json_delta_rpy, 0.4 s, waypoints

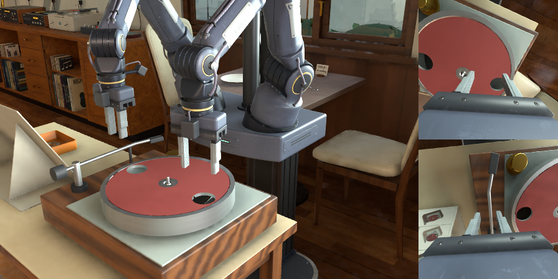R 495 -26 193, 0 0 -100, -1 100 0, 36. L 488 260 182, 0 0 -100, -25 97 0, 64. Base. Camera 1108 873 593, -68 -64 -37, -68 74 -3

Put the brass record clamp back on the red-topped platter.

{"right": {"position": {"x": -45.5, "y": -106.2, "z": 2.3}, "rotation": {"roll": -0.2, "pitch": 0.2, "yaw": 0.0}}, "left": {"position": {"x": -49.9, "y": -102.2, "z": 1.1}, "rotation": {"roll": 0.2, "pitch": 0.2, "yaw": 15.7}}}
